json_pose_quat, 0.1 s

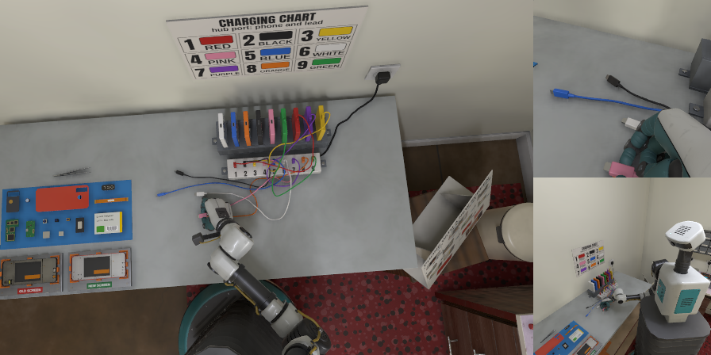R 420 -296 825, 27 42 -87, 80 -59 -4, 2, tips 18 34 106, 19 58 108, 6 44 69, -10 41 61, -21 40 56. Base. Camera 206 -383 2091, 13 -11 -99, -69 -72 -1
{"arm": {"position": [0.420, -0.296, 0.825], "rotation": [0.135, -0.865, -0.430, -0.221], "gripper": 0.002, "thumb": [0.018, 0.034, 0.106], "index": [0.019, 0.058, 0.108], "middle": [0.006, 0.044, 0.069], "ring": [-0.010, 0.041, 0.061], "little": [-0.021, 0.040, 0.056]}, "base": [0.000, 0.000, 0.000]}

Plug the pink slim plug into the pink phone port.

{"arm": {"position": [0.420, -0.297, 0.822], "rotation": [0.112, -0.863, -0.432, -0.235], "gripper": 0.000, "thumb": [0.018, 0.035, 0.106], "index": [0.019, 0.056, 0.107], "little": [-0.021, 0.040, 0.055]}}
